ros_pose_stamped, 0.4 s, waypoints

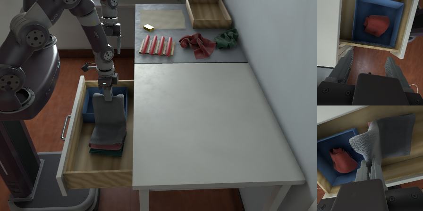R 349 4 193, -1 -1 -100, -12 -99 1, 10. L 347 245 273, -5 -28 -96, -100 3 4, 69. Base. Camera 493 -956 1015, 5 74 -67, 100 -5 2
right_pose: {position: {x: 0.3493, y: 0.0040, z: 0.1934}, orientation: {x: 0.998, y: -0.060, z: -0.002, w: 0.007}}
right_gripper: {position: 0.0099}
left_pose: {position: {x: 0.3472, y: 0.2449, z: 0.2726}, orientation: {x: 0.693, y: -0.707, z: 0.082, w: 0.115}}
left_gripper: {position: 0.0690}
base: {forward: 0.0000, left: 0.0000, turn_left: 0.000}

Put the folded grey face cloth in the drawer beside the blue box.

right_pose: {position: {x: 0.3417, y: -0.0679, z: 0.1297}, orientation: {x: 0.981, y: -0.062, z: 0.017, w: -0.182}}
right_gripper: {position: 0.0053}
left_pose: {position: {x: 0.3473, y: 0.2445, z: 0.2727}, orientation: {x: 0.693, y: -0.707, z: 0.082, w: 0.115}}
base: {forward: 0.0002, left: -0.0003, turn_left: 0.000}
